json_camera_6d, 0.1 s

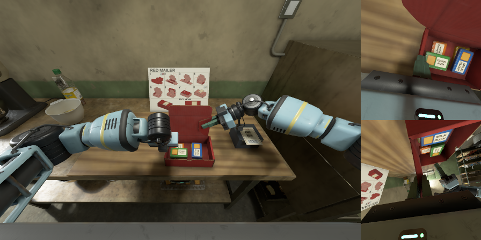R 112 22 558, -85 39 36, -1 67 -75, 8. L -64 120 547, 0 47 88, 100 1 -1, 0. Base. Head 0 42. Camera 1428, 0 -74 -67
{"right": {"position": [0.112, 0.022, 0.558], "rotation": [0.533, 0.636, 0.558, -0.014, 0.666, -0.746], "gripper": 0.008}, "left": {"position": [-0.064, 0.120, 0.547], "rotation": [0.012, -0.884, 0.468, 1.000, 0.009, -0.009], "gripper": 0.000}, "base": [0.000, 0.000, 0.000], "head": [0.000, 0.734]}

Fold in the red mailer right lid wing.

{"right": {"position": [0.109, 0.021, 0.559], "rotation": [0.532, 0.637, 0.558, -0.017, 0.666, -0.745], "gripper": 0.000}, "left": {"position": [-0.071, 0.117, 0.549], "rotation": [-0.021, -0.864, 0.502, 0.999, -0.042, -0.030], "gripper": 0.004}, "base": [0.000, 0.000, 0.000], "head": [0.001, 0.733]}
